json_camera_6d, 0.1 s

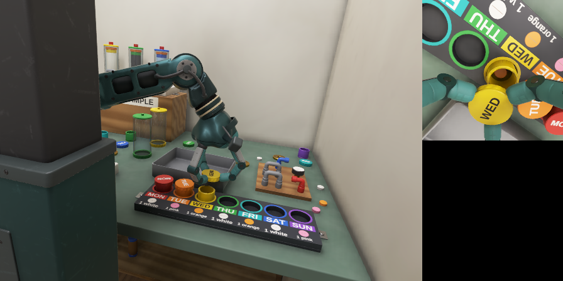R -2 90 565, -9 94 33, -99 -12 7, 36, tips 0 -27 136, 21 12 135, -24 14 135. Base. Camera 317, 9 -95 -31
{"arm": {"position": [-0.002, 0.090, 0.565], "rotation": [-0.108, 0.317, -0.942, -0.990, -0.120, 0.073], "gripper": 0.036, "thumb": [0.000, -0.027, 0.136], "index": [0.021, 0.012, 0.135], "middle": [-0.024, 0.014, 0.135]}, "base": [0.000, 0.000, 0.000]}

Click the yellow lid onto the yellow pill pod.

{"arm": {"position": [-0.010, 0.104, 0.553], "rotation": [-0.158, 0.299, -0.941, -0.984, -0.132, 0.124], "gripper": 0.022, "thumb": [0.000, -0.008, 0.124], "index": [0.000, 0.001, 0.121], "middle": [0.001, 0.000, 0.117]}, "base": [0.000, 0.000, 0.000]}
